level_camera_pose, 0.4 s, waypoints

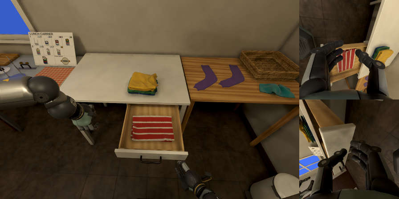R 165 763 221, -32 56 76, 22 83 -52, 10, tips 0 -15 145, 23 12 146, 0 13 146, -23 13 147. L -275 533 365, 0 91 42, 2 -42 91, 32, tips 0 25 145, 23 -23 146, 0 -24 147, -23 -23 147. Base. Head 2 47. Camera 1509, 0 73 68, 100 0 0
R541691305468556576522583448010t500500500i500500500m500500500r500500500 L431633341500591542502458591032t500500500i500500500m500500500r500500500 B500500500 E500500

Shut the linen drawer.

R541693306468556576522583448011 L429633341500591541502459591032t500501500
